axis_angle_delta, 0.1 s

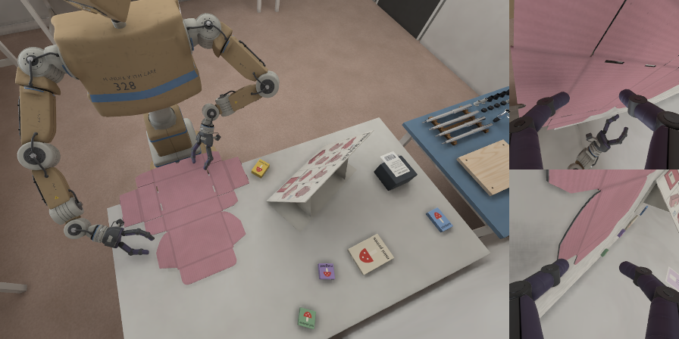R 591 -177 63, 48 79 -38, -30 56 78, 60, tips 0 -38 146, 0 38 146. L 307 99 44, 53 -47 -71, 82 49 28, 59, tips 0 38 146, 0 -37 146. Base. Camera 918 99 1023, -44 20 -88, 37 93 2

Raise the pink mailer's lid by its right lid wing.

right position: 0.0 0.0 0.0; rotation: -0.54 -0.26 -0.80 0.3; gripper: 6.0; thumb: 0.0 0.0 0.0; index: 0.0 0.0 0.0
left position: -1.5 -0.7 -0.7; rotation: 0.31 -0.33 -0.89 6.1; gripper: 6.0; thumb: 0.0 0.0 0.0; index: 0.0 0.0 0.0
base: 0.0 0.0 0.0
